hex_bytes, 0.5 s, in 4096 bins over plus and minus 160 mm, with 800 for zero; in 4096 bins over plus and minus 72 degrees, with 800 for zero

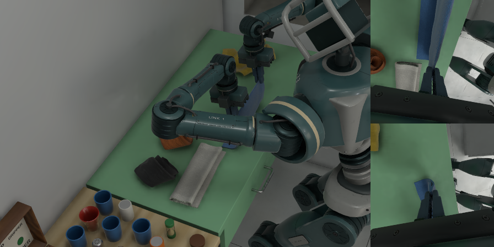R 150 1268 1547, 12 99 -6, 87 -14 -47, 4. L 50 1266 1354, 12 99 -7, 88 -14 -46, 4. Base. Camera 2174, -6 68 73, 100 8 0

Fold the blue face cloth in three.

80799C9087DA8067F5FFF8059BE9217DE803804FFF800800800
